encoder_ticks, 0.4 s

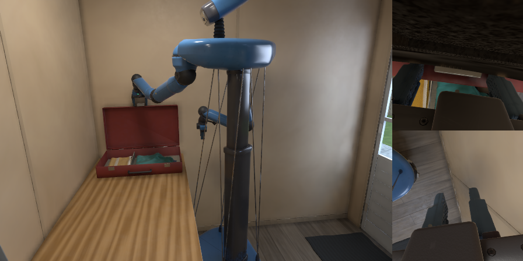R joints -25 -20 130 -18 -100 -31, 343 -168 211, 27 -21 -94, 74 -58 35, 31. L joints -7 60 54 13 -91 -28, 790 77 445, 34 -27 -90, -62 -78 0, 86. Torso joints 836. Base. Camera -983 1154 785, 70 -66 -27, -69 -72 -2
1761,1823,3526,1839,907,1692,31,1968,2732,2661,2198,1008,1725,86,836,0,0,2048

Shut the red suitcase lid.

1760,1824,3525,1839,907,1692,31,1968,2733,2658,2198,1009,1724,47,836,0,0,2048
